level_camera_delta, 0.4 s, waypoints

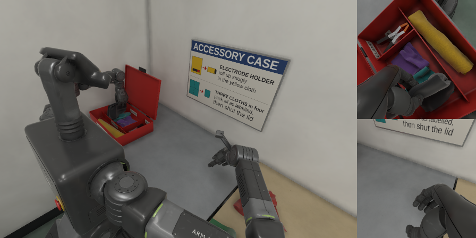R 182 566 530, -50 84 21, 57 14 81, 40, tips 15 20 124, 21 74 126, 4 74 125, -13 75 122, -28 77 109. L -408 613 1102, -45 78 43, -56 -62 55, 0, tips 16 -43 122, 21 -59 125, 4 -58 125, -13 -55 122, -27 -56 109. Base. Camera 1559, 3 55 83, 100 -5 0

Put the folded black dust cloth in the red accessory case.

R500500500500500500499t500500500i500499500m500500500r500500500l500500500 L544556457504500504500t501485493i499511496m500505498r500500499l500500500 B500500500
